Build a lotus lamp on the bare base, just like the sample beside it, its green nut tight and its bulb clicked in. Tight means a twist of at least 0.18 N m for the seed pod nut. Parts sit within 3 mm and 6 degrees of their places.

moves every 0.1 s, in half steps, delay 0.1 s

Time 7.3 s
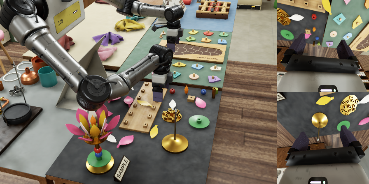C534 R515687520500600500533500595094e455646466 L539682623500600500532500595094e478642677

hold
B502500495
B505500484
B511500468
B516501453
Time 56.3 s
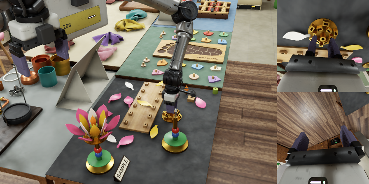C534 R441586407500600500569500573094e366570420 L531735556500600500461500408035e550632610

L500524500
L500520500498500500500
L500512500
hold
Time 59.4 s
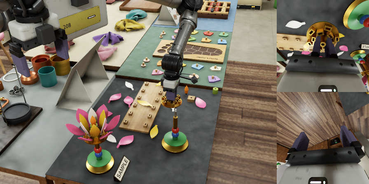C534 R441586407500600500569500573094e366570420 L529704540501600499463500407017e557619606

L502420398500496500500
L502432396498496500500
L502444398498496500500
L501464412
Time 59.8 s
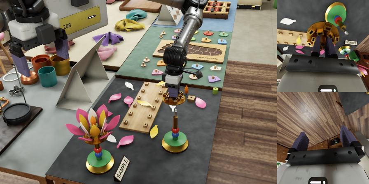C534 R441586407500600500569500573094e366570420 L530688518500600499466499406017e558615588

L500486430500498500500
L499514460
L501532482
L500526496
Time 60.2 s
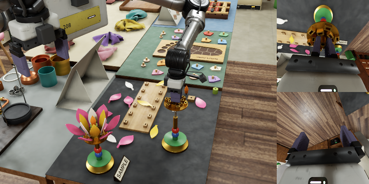C534 R441586407500600500569500573094e366570420 L530687506500600500468500405017e557617579

L500508500
hold
hold
hold
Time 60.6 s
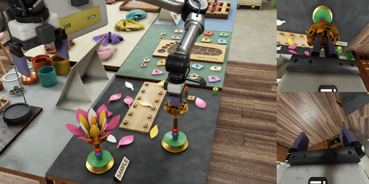C534 R441586407500600500569500573094e366570420 L530689506500600499468499405017e556618579

L500500500
L500502500
L500508500
L500510500
L500510500
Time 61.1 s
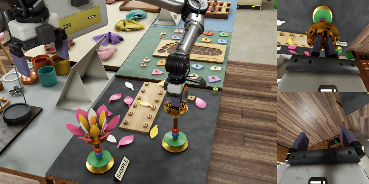C534 R440586407500600500569500573094e366570420 L530691506500600499468499405017e556619579

L502510500
L500510502
L500506500
hold
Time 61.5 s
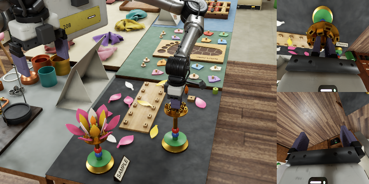C534 R440586407500600500569500573094e366570420 L530693506500600499467500405017e556620579

hold
hold
L500518500
L500538500
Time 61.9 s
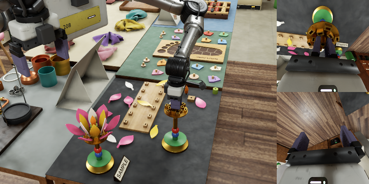C534 R441586407500600500569500573094e366570420 L530694506500600500468500405017e555620578

L500540500e492514492
L500530500
L502516500
hold
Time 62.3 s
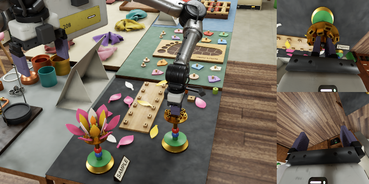C534 R440586407500600500569500573094e366570420 L530701506500600499467499405017e554623577

hold
L500500500500500500527
hold
hold
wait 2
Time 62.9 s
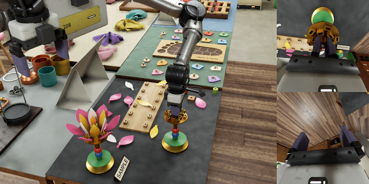C534 R440586407500600500569500573094e366570420 L530701506500600499467499405026e554623577

hold
hold
hold
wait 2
L500474500
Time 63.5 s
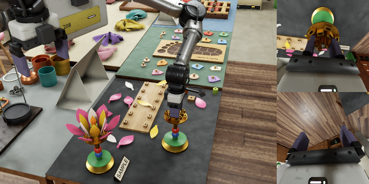C534 R440586407500600500569500573094e366570420 L530701506500600499467499405044e554623577

L502452502
L511452514500498500500
L521468533500494500500
L538490557502482500500
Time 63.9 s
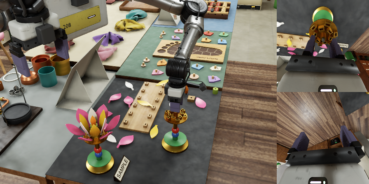C534 R441586407500600500569500573094e366570420 L531693508500600499469499405044e557618582

L551510576502470500500
L561524590500460500500
L565530596500454500500
L567534598500452500500e497490592
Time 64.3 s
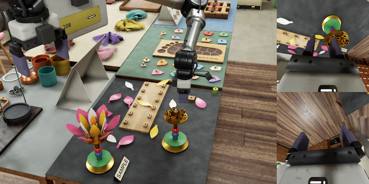C534 R440586407500600500569500573094e366570420 L543695525500600500493500400044e558617602

L567536598500452500500
L567538596500454500500
L567540598500454500500
L567540598500452500500
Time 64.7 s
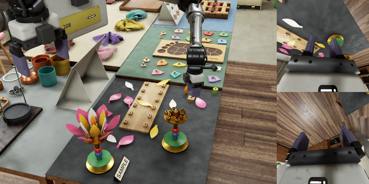C534 R440586407500600500569500573094e366570420 L557703546500600500528500404044e555616619

L567540596500452500500
L567542596500452500500
L565544596500452500500
L565546596500452500500e489500528
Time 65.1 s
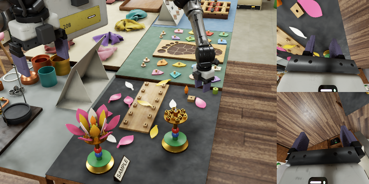C534 R440586407500600500569500573094e366570420 L571713568500600500561500421044e551616630

L565546594500454500500e491504518
L565548592500454500500e492512510
L561550592502454500500
L557552584502458498500
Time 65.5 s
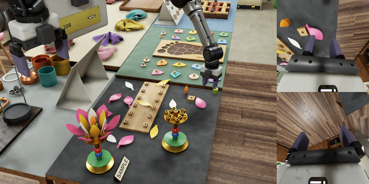C534 R441586407500600500569500573094e366570420 L585723589499600500585500447044e549618632

L551550574500464498500
L536546553500476500500
L521540533500488500500
L510524512
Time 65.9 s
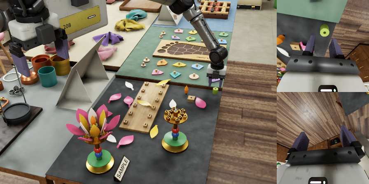C534 R441586407500600500569500573094e366570420 L595734603499600500595501468044e547627628

hold
hold
hold
L498518500
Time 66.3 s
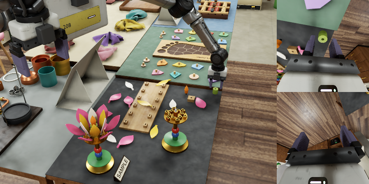C534 R441586407500600500569500573094e366570420 L596735604500600500595500469044e547628628

L498534500
L496536498
L500528498
L502516500500500498500
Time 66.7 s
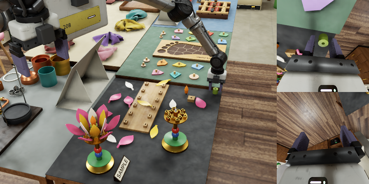C534 R440586407500600500569500573094e366570420 L595742604499600500595500469044e545634623

L500506500
hold
hold
L500500500500500500476
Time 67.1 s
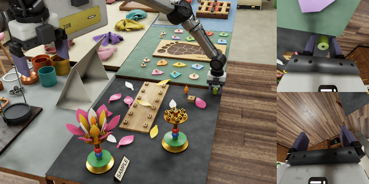C534 R441586407500600500569500573094e366570420 L595743604500600500595500469044e545635623

hold
hold
hold
hold
hold
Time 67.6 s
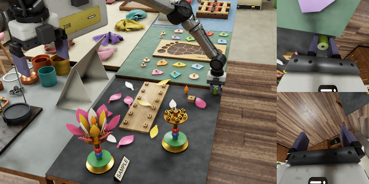C534 R441586407500600500569500573094e366570420 L595743604500600500595500469028e545635623

hold
hold
L498474498
L494448492500498500500
L483436471500484500500e519436535
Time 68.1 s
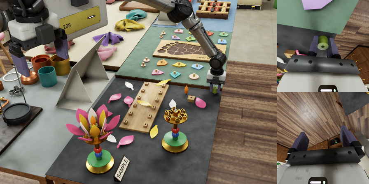C534 R440586407500600500569500573094e366570420 L595738603501600500595499469028e547629627

L464438447500466502500
L451442426500450502500
L445444420500440500500
L443446414500432500500
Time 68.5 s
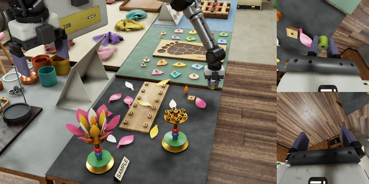C534 R440586407500600500569500573094e366570420 L585725589501600500600499503028e550618632

L439446408500428502500
L435446404500428502500
L435448404500426500500e511494478
L435450406498426500500e513498470
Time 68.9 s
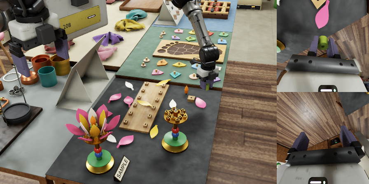C534 R440586407500600500569500573094e366570420 L572713569500600501584499554028e551616629

L435452404498426500500
L435454406500426500500
L435452404500426502500
L435454404500428502500
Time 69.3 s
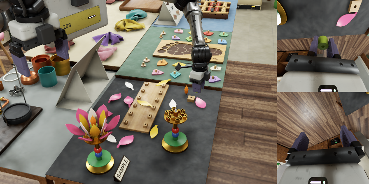C534 R440586407500600500569500573094e366570420 L558702548500600500543500590028e554619620

L435456404500428500500e508520432
L435458404500426500500e507522424
L435458402500426500500e501526418
L433462404500428500500e495530412
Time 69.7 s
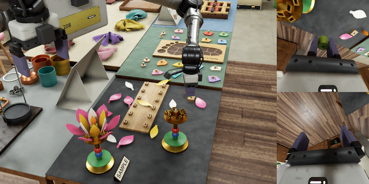C534 R441586407500600500569500573094e366570420 L544693527500600501489499599028e555624604

L435468406498432500500e491528410
L443478418498446500500e487524417
L454488432500462500500
L470508455500480500500
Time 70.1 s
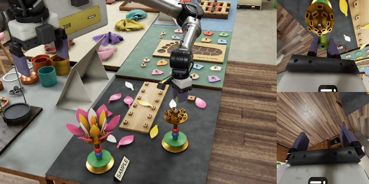C534 R441586407500600500569500573094e366570420 L532688509500600500450500587028e553629586

L485528477500492500500
L494526494
hold
L502502500
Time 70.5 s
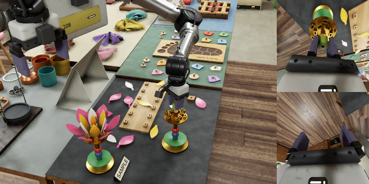C534 R440586407500600500569500573094e366570420 L529692505500600500447500585028e551632583

hold
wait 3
L498502502
L498506502
L500510500500500502500
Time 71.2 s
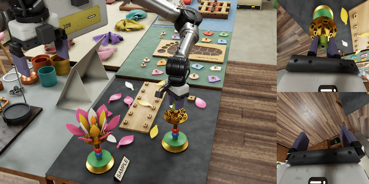C534 R441586407500600500569500573094e366570420 L530692506500600500447500585028e550632583

L500510498
L500510500
L500512500
L500510500
